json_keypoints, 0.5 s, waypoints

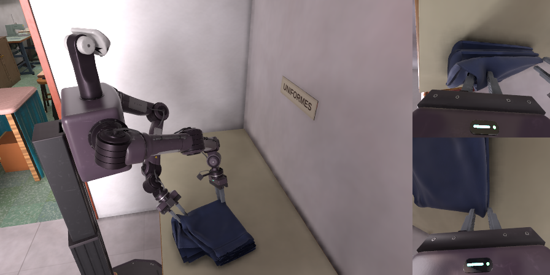R 524 -79 84, 2 -34 -94, -4 94 -34, 28. L 306 -108 85, 45 -56 -69, 89 31 32, 28. Base. Camera 47 -937 1033, 36 78 -52, 90 -43 -1
{"right": {"points": [522.4, -37.7, 196.4, 525.3, -101.2, 91.9, 523.5, -56.2, 75.5]}, "left": {"points": [252.3, -40.6, 168.2, 327.5, -100.7, 92.6, 284.7, -115.6, 77.1]}, "base": [0.0, 0.0, 0.000]}

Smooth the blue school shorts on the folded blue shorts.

{"right": {"points": [522.8, -28.5, 214.4, 526.3, -95.8, 111.1, 523.6, -42.2, 91.8]}, "left": {"points": [216.4, -30.9, 184.0, 295.6, -89.0, 109.5, 244.8, -106.9, 91.2]}, "base": [0.0, 0.2, 0.000]}
